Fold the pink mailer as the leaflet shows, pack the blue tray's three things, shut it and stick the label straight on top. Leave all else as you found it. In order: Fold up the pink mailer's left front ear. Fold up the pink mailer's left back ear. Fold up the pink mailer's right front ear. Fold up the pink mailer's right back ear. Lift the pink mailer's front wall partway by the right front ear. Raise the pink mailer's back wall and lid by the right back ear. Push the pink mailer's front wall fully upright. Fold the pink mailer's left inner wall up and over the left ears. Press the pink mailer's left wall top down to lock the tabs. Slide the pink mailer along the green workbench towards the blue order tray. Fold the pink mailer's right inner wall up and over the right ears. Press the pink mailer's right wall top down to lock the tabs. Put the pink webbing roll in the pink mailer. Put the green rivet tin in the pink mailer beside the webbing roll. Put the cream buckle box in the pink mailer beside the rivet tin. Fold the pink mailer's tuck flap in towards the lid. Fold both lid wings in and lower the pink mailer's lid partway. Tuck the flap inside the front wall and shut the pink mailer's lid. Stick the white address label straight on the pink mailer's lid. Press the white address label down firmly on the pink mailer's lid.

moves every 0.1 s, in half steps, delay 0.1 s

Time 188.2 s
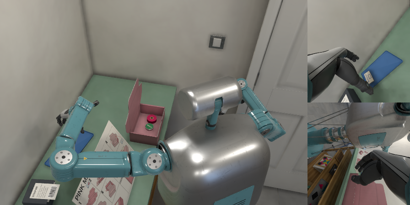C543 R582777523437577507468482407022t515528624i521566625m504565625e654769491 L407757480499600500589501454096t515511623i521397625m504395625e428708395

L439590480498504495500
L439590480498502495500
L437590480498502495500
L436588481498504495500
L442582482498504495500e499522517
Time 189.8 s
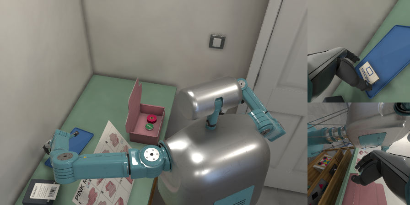C543 R582777523437577507468482407022t515528624i521566625m504565625e654769491 L383801472506600496587493451086t515503625i521404627m504399625e426720400

L501536498t500496500i500495498m500505500
L500522500t500496500i500491498m500505500
L500512500t500496500m500505500
Lt500496500m500505500
Lt500496500m500506501
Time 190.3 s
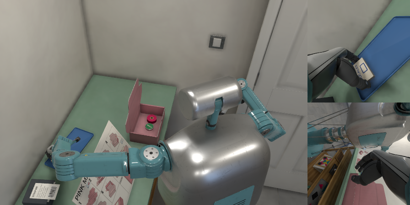C543 R582777523437577507468482407022t515528624i521566625m504565625e654769491 L384810472506600497587494451079t515497625i521400626m504406625e426722404

Lt500496500
Lt500497500i501500500m500501500
Lt500492500i500504501m501503500
Lt500486500i500508502m501506500
Lt500485499i500507501m501507500
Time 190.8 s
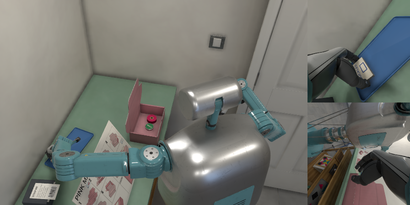C543 R582777523437577507468482407022t515528624i521566625m504565625e654769491 L383810472505600497587494450075t516494624i521400626m504407625e426723404

Lt500485499m500509500
L503496499m500510500
L504456500
L506412502
L521392507501500503500
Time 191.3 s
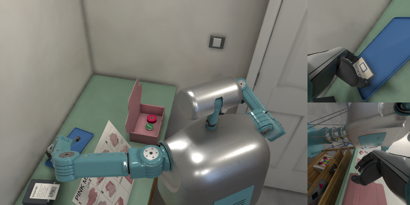C543 R582777523437577507468482407022t515528624i521566625m504565625e654769491 L384807472506600497587494450071t516493624i521405627m504408625e426722402

L538394512501498503500
L550400515501496503500
L558404518502496505500
L561404520502498505500
L561404520502498505500
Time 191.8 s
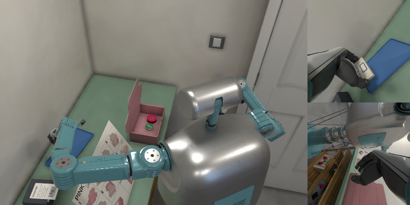C543 R582777523437577507468482407022t515528624i521566625m504565625e654769491 L394779476502600499588497452071t516493624i521406627m504408625e427717393

L561406520502496505500
L561406520502496505500
L561406520502498505500t499484499i500501500m501508499
Re500500500 L564406519502498505500e500464530
L569412521503496503500e501458538
